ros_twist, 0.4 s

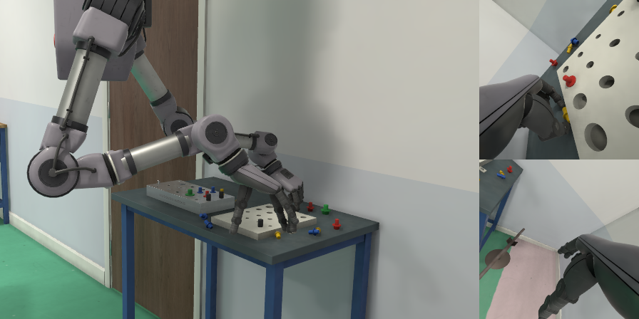R 335 -329 158, 1 -19 -98, 100 8 -1, 96, tips 15 -12 123, 26 105 124, 5 106 125, -16 106 122, -40 102 103. L 603 306 12, 23 11 -97, -62 78 -5, 17, tips 15 -24 124, 22 -69 126, 5 -43 74, -11 -40 66, -27 -37 60. Base. Camera 64 -1371 500, 20 96 -18, 98 -20 3

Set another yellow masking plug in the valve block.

right_twist: {linear: {x: 0.000, y: 0.000, z: 0.000}, angular: {x: 0.00, y: 0.00, z: 0.00}}
right_gripper: {position: 0.096}
right_thumb: {thumb_x: 0.000, thumb_y: 0.000, thumb_z: 0.000}
right_index: {index_x: 0.000, index_y: 0.000, index_z: 0.000}
right_middle: {middle_x: 0.000, middle_y: 0.000, middle_z: 0.000}
right_ring: {ring_x: 0.000, ring_y: 0.000, ring_z: 0.000}
right_little: {little_x: 0.000, little_y: 0.000, little_z: 0.000}
left_twist: {linear: {x: 0.000, y: 0.000, z: 0.000}, angular: {x: 0.00, y: 0.00, z: 0.00}}
left_gripper: {position: 0.012}
left_thumb: {thumb_x: 0.000, thumb_y: -0.012, thumb_z: 0.000}
left_index: {index_x: -0.001, index_y: 0.011, index_z: 0.000}
left_middle: {middle_x: 0.000, middle_y: 0.000, middle_z: 0.000}
left_ring: {ring_x: 0.000, ring_y: 0.000, ring_z: 0.000}
left_little: {little_x: 0.000, little_y: 0.000, little_z: 0.000}
cmd_vel: {linear: {x: 0.000, y: 0.000}, angular: {z: 0.000}}
